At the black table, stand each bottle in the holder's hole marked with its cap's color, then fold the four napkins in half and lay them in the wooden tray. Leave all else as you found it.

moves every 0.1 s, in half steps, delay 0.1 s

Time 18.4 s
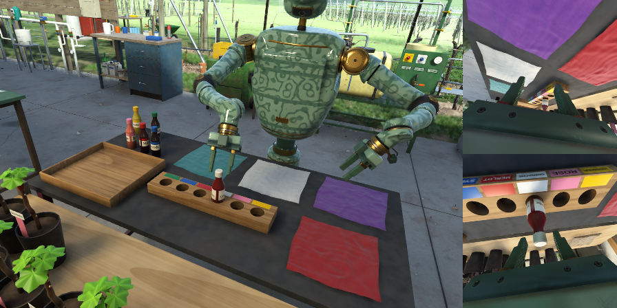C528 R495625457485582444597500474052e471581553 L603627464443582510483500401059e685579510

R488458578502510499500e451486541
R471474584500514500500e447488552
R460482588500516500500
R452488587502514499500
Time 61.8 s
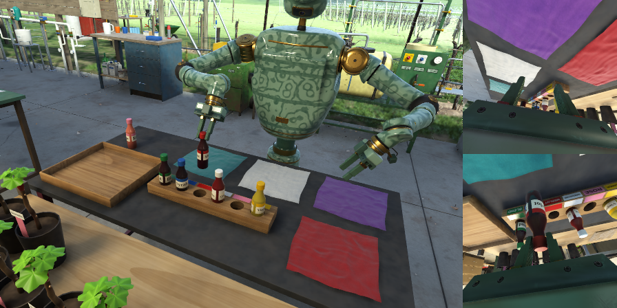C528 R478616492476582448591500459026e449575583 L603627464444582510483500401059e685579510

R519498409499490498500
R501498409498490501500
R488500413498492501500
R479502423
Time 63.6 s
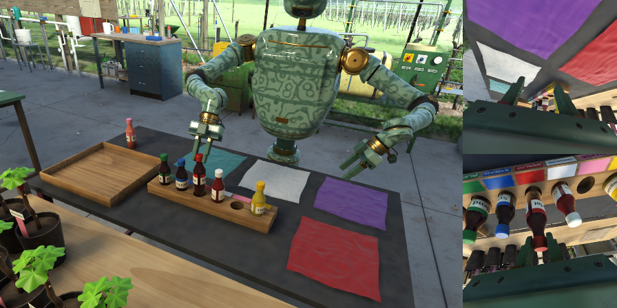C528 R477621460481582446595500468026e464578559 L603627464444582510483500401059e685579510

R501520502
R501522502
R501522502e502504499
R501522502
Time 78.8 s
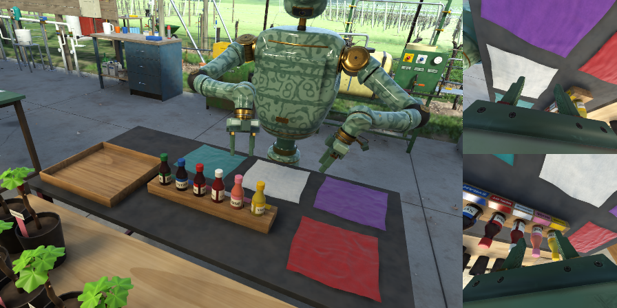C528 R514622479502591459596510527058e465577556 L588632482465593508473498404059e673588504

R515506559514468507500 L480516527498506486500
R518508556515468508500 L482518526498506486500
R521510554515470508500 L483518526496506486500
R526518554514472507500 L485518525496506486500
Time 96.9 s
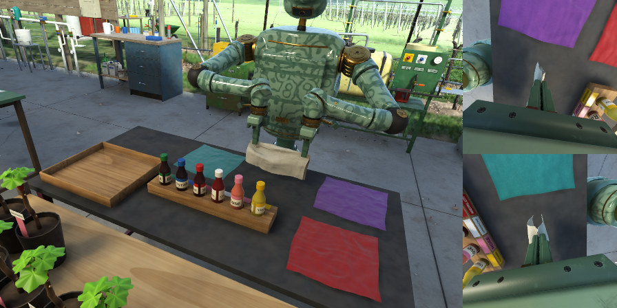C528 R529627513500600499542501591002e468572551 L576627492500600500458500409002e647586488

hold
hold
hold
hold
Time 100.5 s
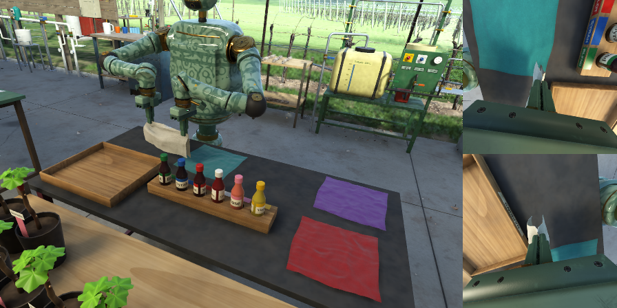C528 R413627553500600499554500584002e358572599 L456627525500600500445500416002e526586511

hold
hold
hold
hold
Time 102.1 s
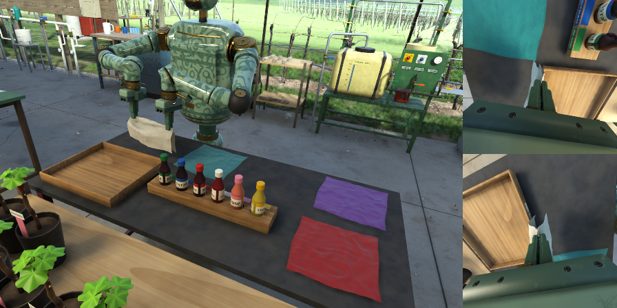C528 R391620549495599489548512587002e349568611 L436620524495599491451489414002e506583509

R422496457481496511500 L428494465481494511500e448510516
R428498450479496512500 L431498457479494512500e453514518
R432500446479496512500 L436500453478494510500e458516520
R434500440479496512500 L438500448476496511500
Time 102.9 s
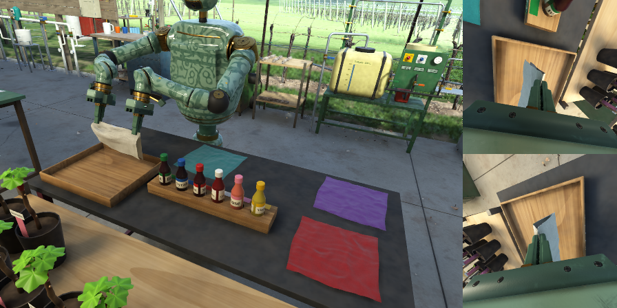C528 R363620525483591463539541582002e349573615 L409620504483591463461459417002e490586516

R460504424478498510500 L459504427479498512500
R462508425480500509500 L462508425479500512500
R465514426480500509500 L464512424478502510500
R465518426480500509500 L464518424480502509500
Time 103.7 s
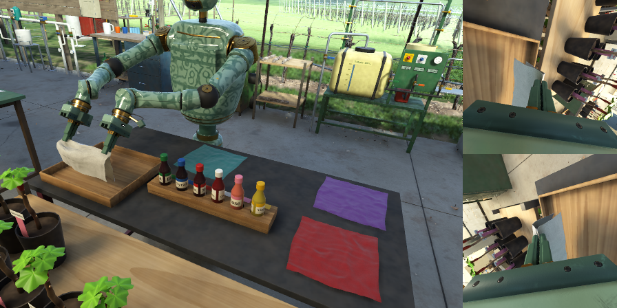C528 R345627492472574439530567568002e362579598 L391627471472574439469433433002e478582519

R489510468490502502500 L487512468491500504500
R494504483 L496504482495500503500
R499500494496500502500 L499500494
hold
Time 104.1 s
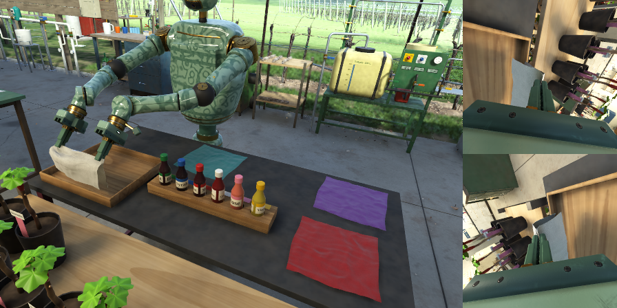C528 R343628488471571436530570565002e366579594 L390628466470571436470429436002e475581521

hold
hold
hold
hold
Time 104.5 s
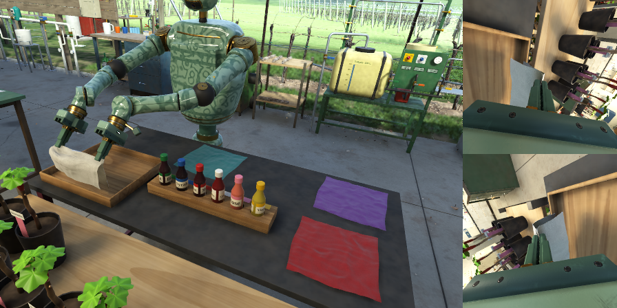C528 R343628487470571436530571564002e366579594 L390628466470571436470429436002e475581521

hold
hold
hold
hold
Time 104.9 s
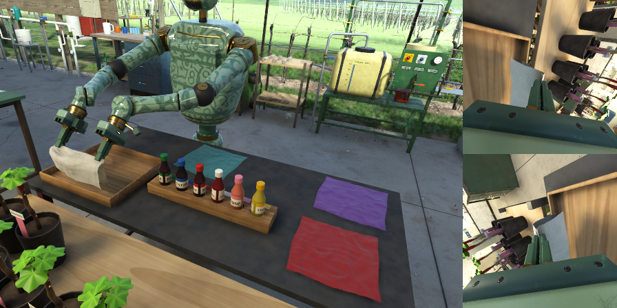C528 R343629487470571436530571564002e366579594 L390628466470571436470429436002e475581521

hold
R499508498 L499508498
R497518493 L497518493
R498528492 L498528492
R498532496 L500532496
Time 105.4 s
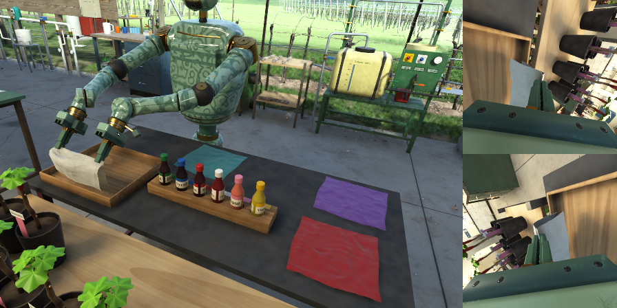C528 R343631486470571436530571564002e369580592 L389631465470571436470430435002e473581523

R505530511 L505530511
R512524525 L512522525
R515518533 L516518534
R517516536 L517516536
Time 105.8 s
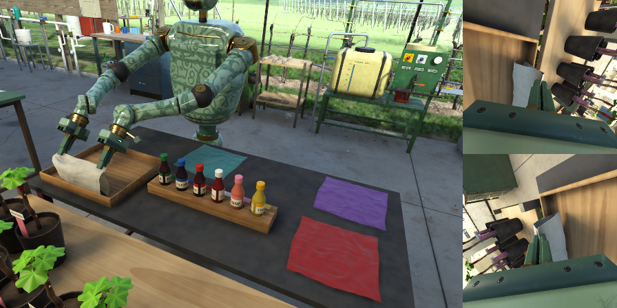C528 R344638489470571436530571564002e367584596 L391638468470571436470429436002e476586523

R516518534 L515520533
R515520531 L513522532e517514499
R513522532 L515522531e518514500
R515524531 L515522531
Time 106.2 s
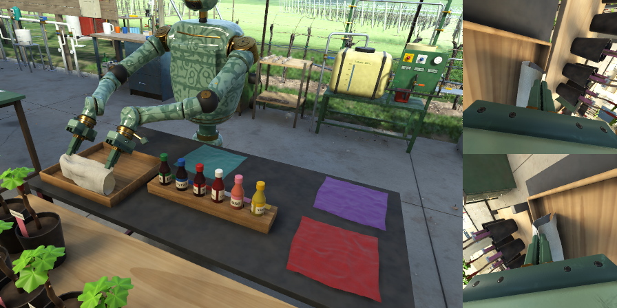C528 R347642496470571436530571564002e364587602 L393642474470571436471429436002e480589523

R515524528 L515524531
R514524529 L515526528
R513528527 L513528527
R512530525 L512528525
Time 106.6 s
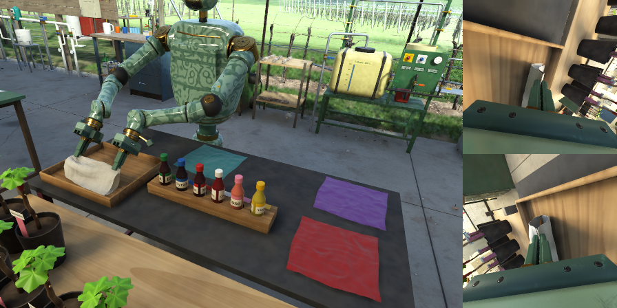C528 R350647502470571436530571564002e363591608 L397647481471571436470429436002e483593524

R512528525 L512528525
R513528527 L513528527
R512524525 L513524527
R511518524 L511518524
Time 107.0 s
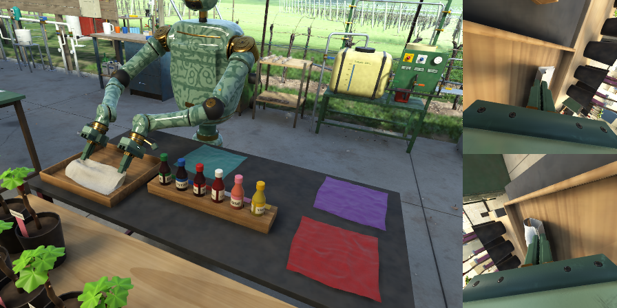C528 R353654508470571436529571564002e363595613 L399654487471571436470429436002e486597526

R509512520 L509514520
R507508514 L507508514
L504504509
hold
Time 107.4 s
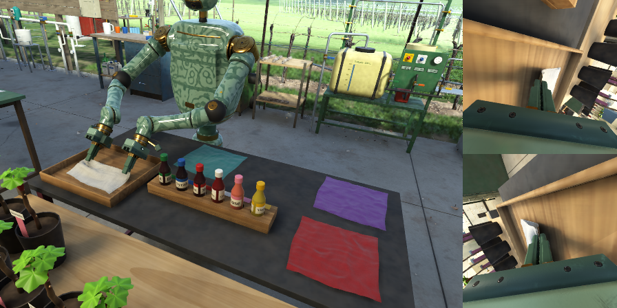C528 R355657512470571436529571564002e363598616 L401657491471571436470429436002e487600528

R501500502
hold
hold
R500498500
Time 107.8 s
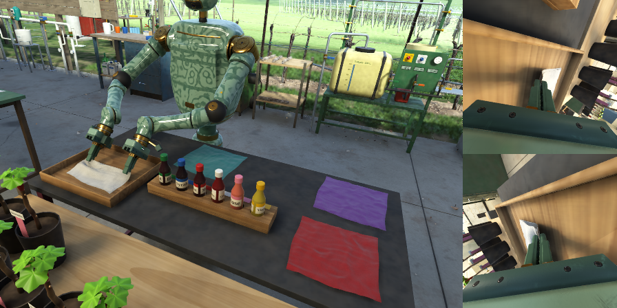C528 R355658513470571436529571564002e363598617 L401657491471571436470429436002e487600528

R500496500500500500522 L500498500500500500522
R501492502 L501494502
R502492504 L504492503
hold
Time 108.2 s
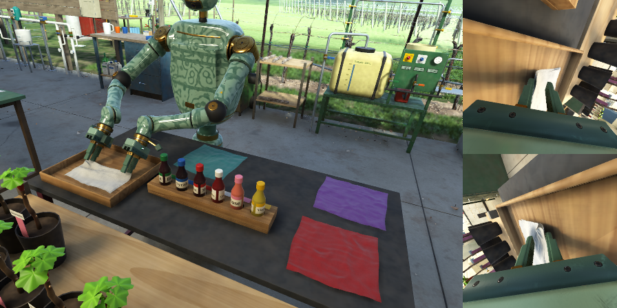C528 R355657513470571436530571564024e363597617 L401657491471571436470429436024e488600528

hold
hold
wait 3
R506486513500500500503e487492510 L506486513500500500503
R512470525500500500507 L512470525500500500508e518500491
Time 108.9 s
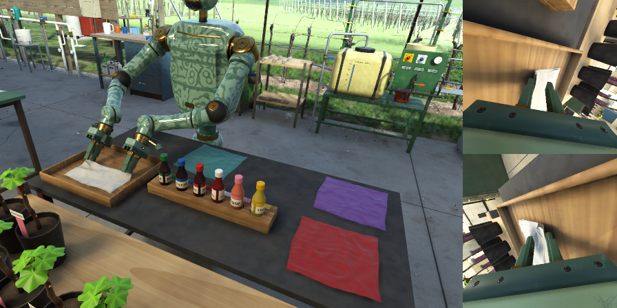C528 R355657513470571436530571564024e362597617 L401657491471571436470429436024e488600528

R517458536502500499500 L517458536502500499500e522502490
R520450543505500497509 L520450543505500497508e523506493
R525448544513500494500 L523448544513500494500e520506495
R528448540520500491509 L528450540520498491509e514502496
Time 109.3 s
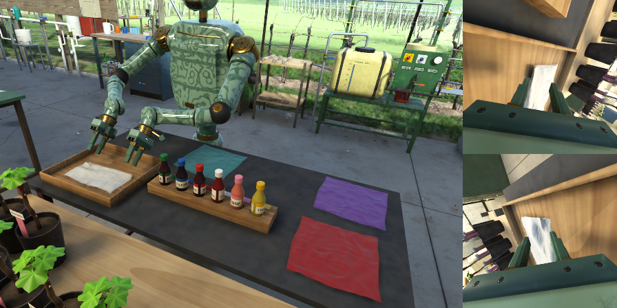C528 R358648520471572437530569565040e357595624 L405648499471572437470431435040e493601526

R534450535525500488500 L534452535524498489500e512500497
R536454529525500488507 L537454531525500488507e512498497
R536460525524498489500 L536460525524500489500
R536464520522500490504 L534466521520498491504
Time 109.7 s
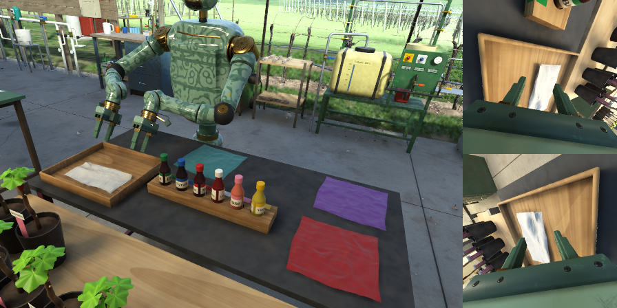C528 R366636529478585452535553577056e353588623 L413636508477585452464447423056e497601525

R529472515516500492500 L529474515515498491500
R522480509511500495500 L520482510512500492500
R511488504507500497500 L512490506
R503496501
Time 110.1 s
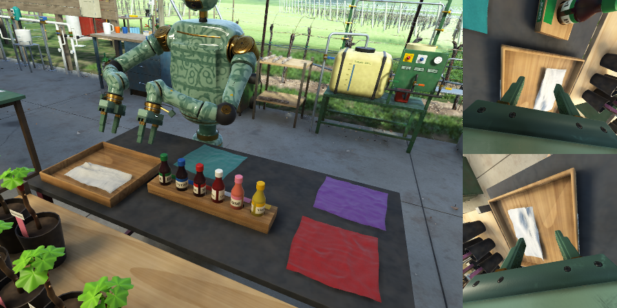C528 R372631532482590461538543582060e352585619 L418631511482590461462457418060e498601524

hold
hold
R520500506504500498500 L518498505504500498500
R543500511505500497505 L541500512507500497505
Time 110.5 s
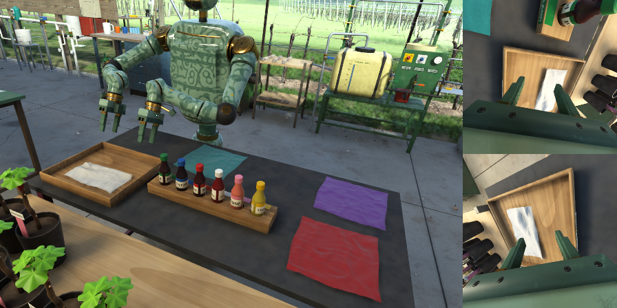C528 R372631532482591462538542582060e352585619 L418631511482590461462457418060e498601524

R564500514509502496500 L562502515509500496500
R577500519513502494503 L577502517513500494504
R585500520513502494500 L582502519514502493500
R585502522513502494504 L582504519514502493503
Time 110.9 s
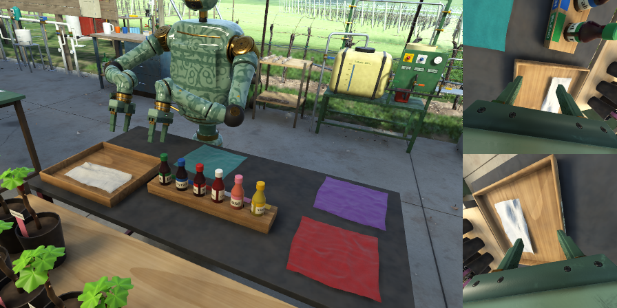C528 R385631535485594468540535585068e355586614 L431631514485593467461464415068e508602523

R585504520513500494500 L581504517513500494500
R585504520514500493503 L582506519512500492503
R584506518514502493500 L583506516514502491500
R584506518513502494503 L583506516514502493504
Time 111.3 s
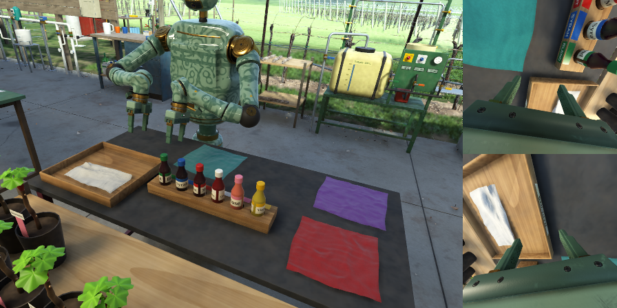C528 R403632540489597477542525587075e361586605 L449632517489597476458474413074e524601521

R584506518513502494500 L583508516514502493500
R584508518514502493500 L583510516514502493500e576482511
R583508516513500494500 L582510514513500494500e577480517
R584510514510500493500 L581512513510500493500e577474519
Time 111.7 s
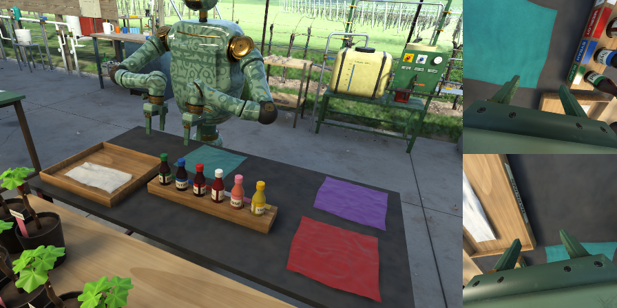C528 R424634544494599489545513589078e372587593 L469634521494599488456486411078e545595523

R584514514508500494500 L582514510508502494500e580468524
R582518514507502497503 L580518511507502497500e580464529
R581522513505502497500 L578522510507500497500
R580526511505500496500 L578528510507500497500
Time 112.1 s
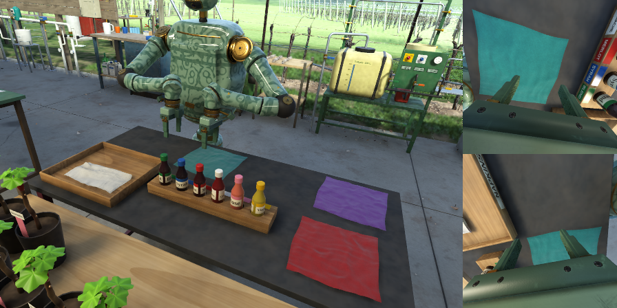C528 R440637546496600494546507589081e382588588 L485637524497600494454493411078e559590528

R574534512506500495500 L573536510507502497500
R568542512506502495500e560534500 L567542510505502496500
R552550511 L551550509503502496500
R533554509502500499500 L533554509
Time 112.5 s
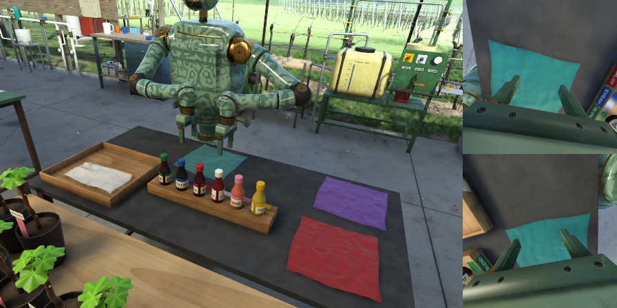C528 R457645549499600499547501588081e395594586 L501645526499600499454498411078e573578533

R519548507 L519548507502500499500
R508534503 L509534505
R504516503 L501518502
R501504502
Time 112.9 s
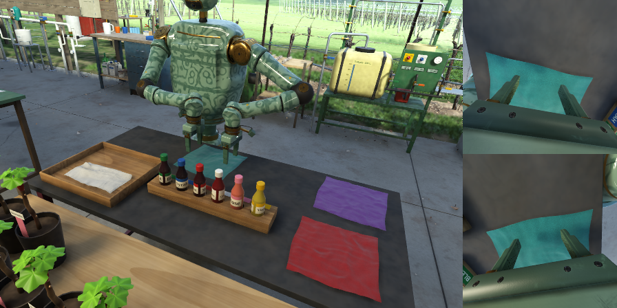C528 R462656550499600501547500588081e401599588 L506656527500600500453500412078e575579536

hold
L501498502
R498502501500500500492 L503500501500500500493
R493516503 L503516496
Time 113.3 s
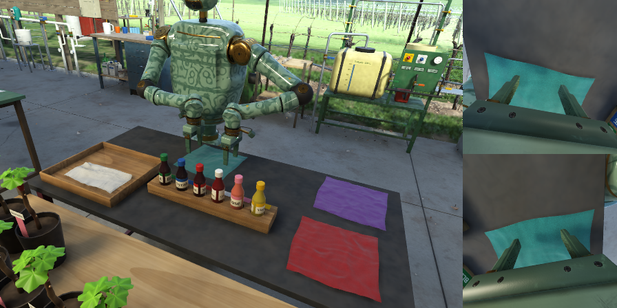C528 R462656550500600500547500589081e401600589 L506657527500600500453500412078e574580536

R488530503 L504530494
R492532502 L503532496
R496528502 L500526500
R499520503499500498493 L501520502
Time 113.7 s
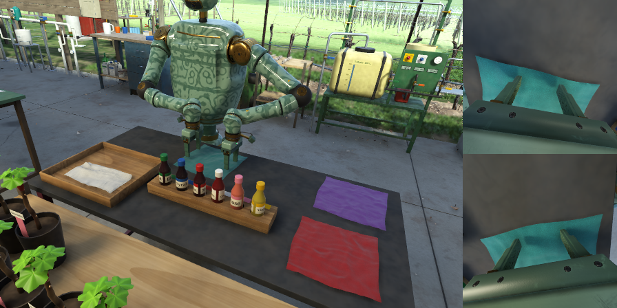C528 R460663550500600501547500588073e401602591 L506663526500600500453500412071e574582537

R498516501 L500514500
L498506501
R501502502 L500502500
hold
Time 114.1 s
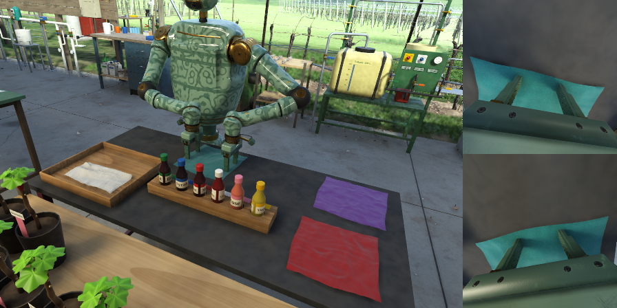C528 R460665550500600500547500589072e401603592 L506665526500600500454500411071e573584538

hold
R500502500500500500496 L500502500500500500495
hold
R501502502500500500497
R503502501502500499490
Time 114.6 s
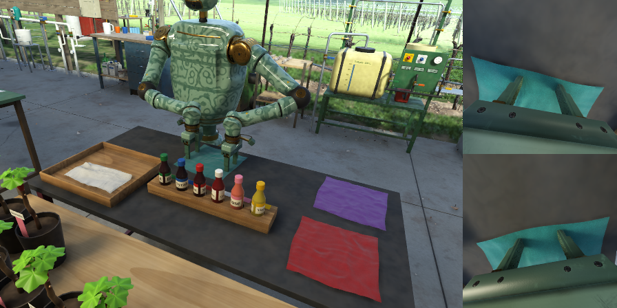C528 R460665550500600499547501589069e401603592 L506665526500600500454500411067e573584538

R501502502502500499496 L500504500500500500496
R501502502500500500505
hold
hold
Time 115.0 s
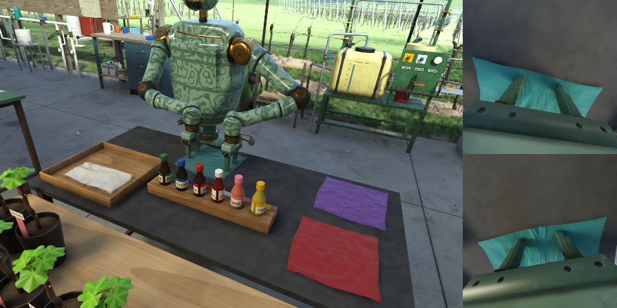C528 R460665551500600499547501588064e402603592 L506665526500600500454500411063e573584538

R500502500502500499495 L500502500500500500494
hold
hold
hold
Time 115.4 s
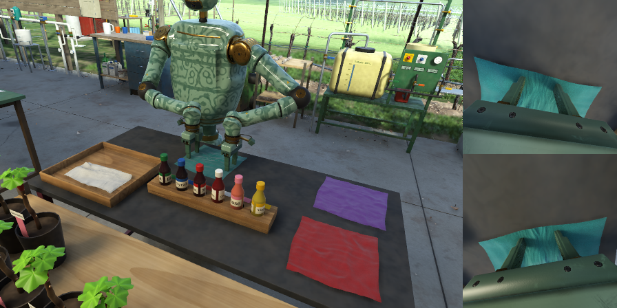C528 R460665550500600500547500588059e402603592 L506665526500600500454500411058e573584538

R501502502500500500496 L500502500500500500497
hold
hold
R501502502502500499496 L501502502500500500495
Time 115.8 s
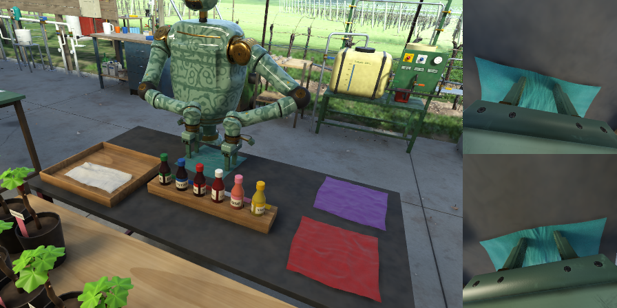C528 R460665550499600499547501588055e402603592 L506665526500600500454500411055e573585538

hold
hold
R501502502500500500495 L500502500500500500496
hold
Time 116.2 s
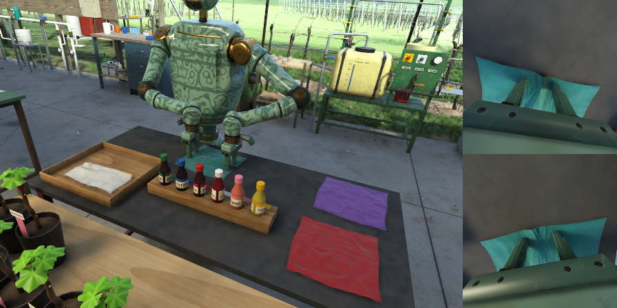C528 R460665550499600500547500588051e402603592 L506665526500600500454500411050e573585538

hold
R501502502502500499497 L502502499500500500495
hold
hold
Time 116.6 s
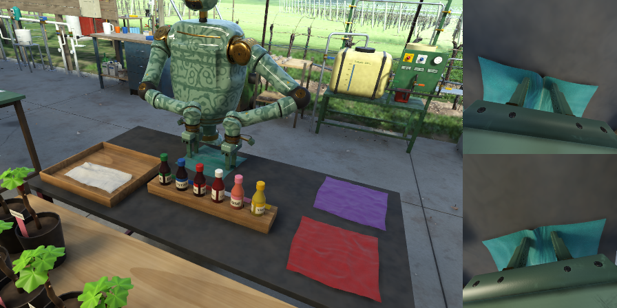C528 R460665550499600500547500588044e402603592 L506665526500600500453500411042e573585538

R501502502499500498495 L500502500500500500496
hold
R501502502502500499500
hold
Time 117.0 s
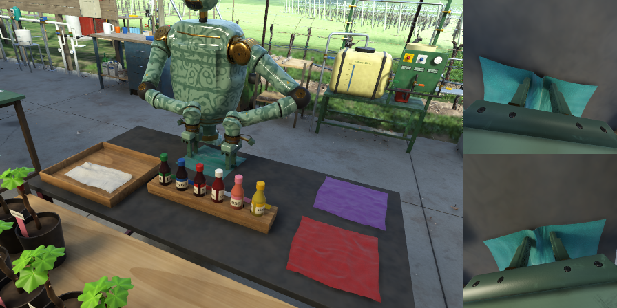C528 R460665550500600499547501588039e402603592 L506665526500600500453500411039e573585538

R501502502500500500496 L502502499500500500495
hold
hold
hold
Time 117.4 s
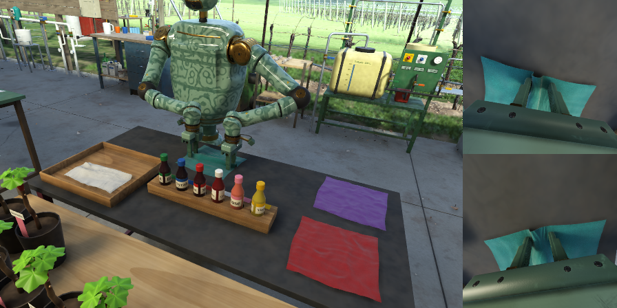C528 R460665550500600499547501588035e402603592 L506665526500600500453500411034e573584538

R501502502502500499495 L501504502500500500496
hold
hold
hold
R501502502500500500497 L500502500500500500496
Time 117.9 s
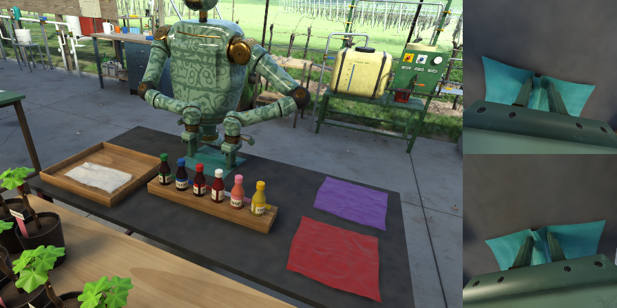C528 R460665550500600500547500589030e402603592 L506665526500600500453500412031e573584538

hold
hold
hold
R501502502502500499495 L502502499500500500495
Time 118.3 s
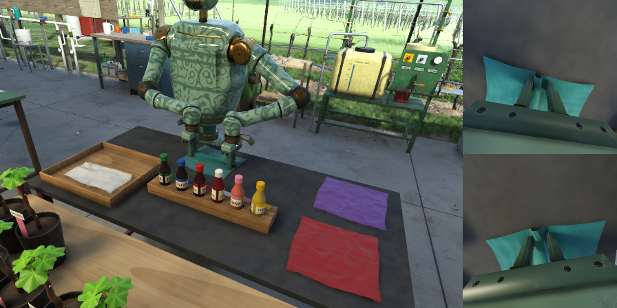C528 R460665550500600500547501589028e402603592 L506665526500600500453500412027e573585538

hold
hold
hold
R501502502500500500496 L502504499500500500496
hold
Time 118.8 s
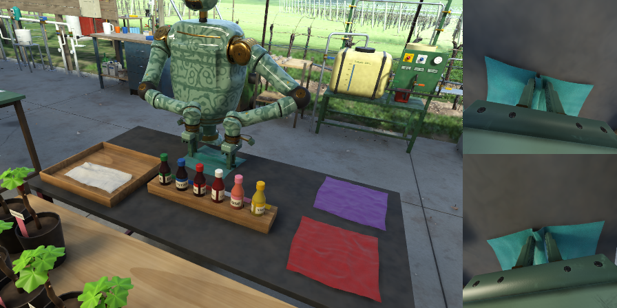C528 R460665550500600500547500589023e402603592 L506665526500600500453500412022e573584538

hold
hold
R501502502502500499495 L503502501500500500495
hold
